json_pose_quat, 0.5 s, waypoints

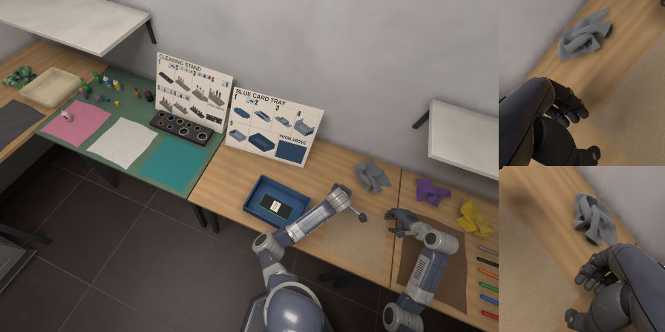R 562 -153 66, 2 1 -100, 95 32 2, 33, tips 15 23 124, 21 71 125, 4 71 125, -13 71 121, -27 74 109. L 565 78 71, 1 0 -100, -94 35 -1, 39, tips 15 -19 125, 21 -72 125, 4 -73 125, -12 -74 122, -28 -75 109. Base. Camera 61 334 1004, 48 15 -86, 37 -93 5
{"right": {"position": [0.562, -0.153, 0.066], "rotation": [0.003, 0.583, 0.813, 0.011], "gripper": 0.033, "thumb": [0.015, 0.023, 0.124], "index": [0.021, 0.071, 0.125], "middle": [0.004, 0.071, 0.125], "ring": [-0.013, 0.071, 0.121], "little": [-0.027, 0.074, 0.109]}, "left": {"position": [0.565, 0.078, 0.071], "rotation": [0.004, -0.569, 0.822, -0.001], "gripper": 0.039, "thumb": [0.015, -0.019, 0.125], "index": [0.021, -0.072, 0.125], "middle": [0.004, -0.073, 0.125], "ring": [-0.012, -0.074, 0.122], "little": [-0.028, -0.075, 0.109]}, "base": [0.000, 0.000, 0.000]}

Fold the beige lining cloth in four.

{"right": {"position": [0.571, -0.152, 0.033], "rotation": [0.004, 0.583, 0.812, 0.012], "index": [0.021, 0.070, 0.125], "ring": [-0.013, 0.071, 0.122]}, "left": {"position": [0.571, 0.061, 0.030], "rotation": [0.008, -0.563, 0.826, -0.005], "gripper": 0.031, "thumb": [0.015, -0.023, 0.125], "index": [0.022, -0.071, 0.125], "middle": [0.004, -0.070, 0.125], "ring": [-0.012, -0.072, 0.122], "little": [-0.028, -0.073, 0.109]}}
